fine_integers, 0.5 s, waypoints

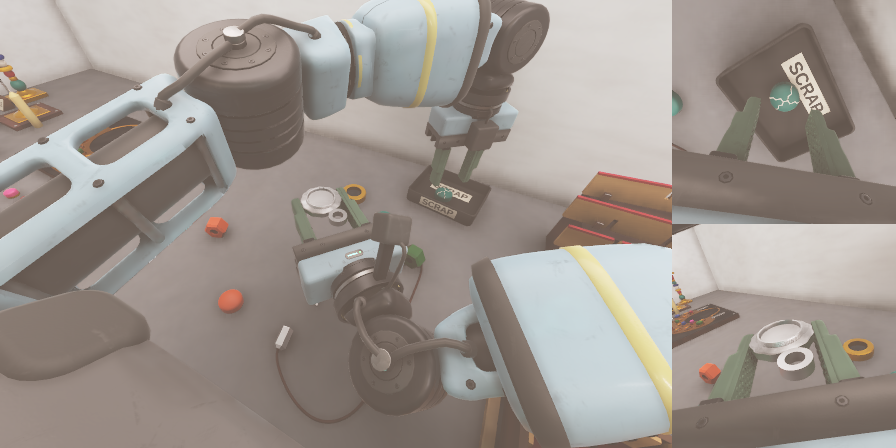R 458 180 904, 66 75 0, 75 -66 1, 50. L 672 45 855, 1 -1 -100, 62 -79 1, 43. Base. Head 28 47. Camera 231 37 1153, 60 32 -73, 47 -88 0
45813,18024,90399,-17121,-7853,-17184,4998,67225,4526,85475,29610,10212,132,4326,0,0,0,4865,8187

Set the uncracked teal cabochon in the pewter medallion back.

45809,18011,90455,-17093,-7946,-17162,3449,60883,9097,88398,28252,13532,116,4326,-35,1,3,4856,8183
